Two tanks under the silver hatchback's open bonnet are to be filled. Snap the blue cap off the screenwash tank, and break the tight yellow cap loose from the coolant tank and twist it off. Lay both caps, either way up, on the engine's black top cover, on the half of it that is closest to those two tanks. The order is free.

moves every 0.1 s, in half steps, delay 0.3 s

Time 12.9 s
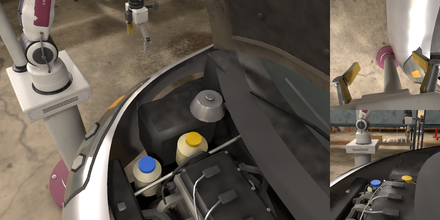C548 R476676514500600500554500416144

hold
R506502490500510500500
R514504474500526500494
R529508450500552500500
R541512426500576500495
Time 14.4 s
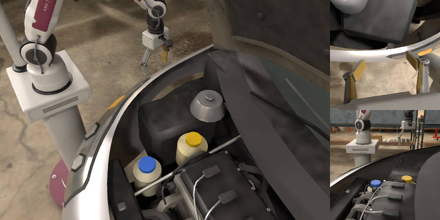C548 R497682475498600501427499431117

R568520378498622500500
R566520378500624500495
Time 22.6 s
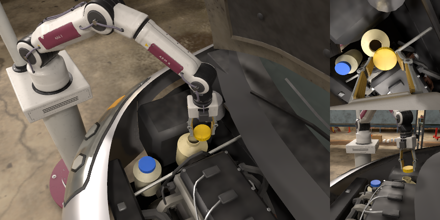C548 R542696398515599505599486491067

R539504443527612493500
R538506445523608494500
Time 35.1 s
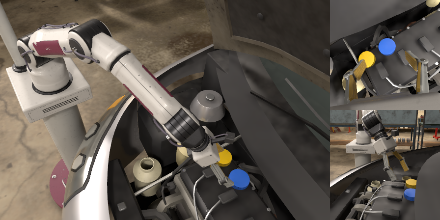C548 R552686357557582504508500400114

R480488503
hold
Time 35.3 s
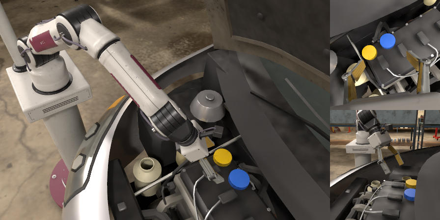C548 R543681358557582504508499400120

hold
hold
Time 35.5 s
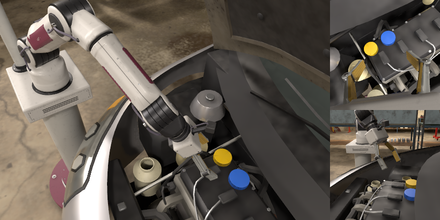C548 R539678359556582504508500400120

hold
hold
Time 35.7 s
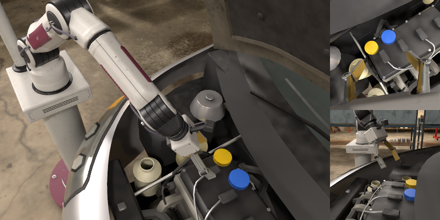C548 R538678359556583505508500400120

hold
hold
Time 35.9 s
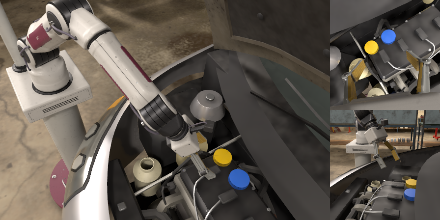C548 R538678359556583505508500400120

hold
hold
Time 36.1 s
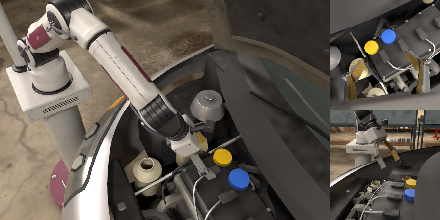C548 R538678359556583505508500400120

hold
hold
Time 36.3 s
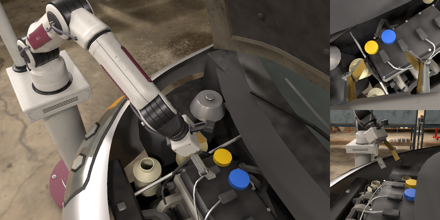C548 R538678359556583505509500400120

hold
hold
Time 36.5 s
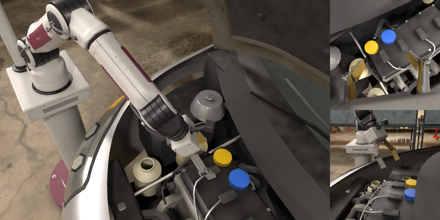C548 R538678359556583505509500400120

done
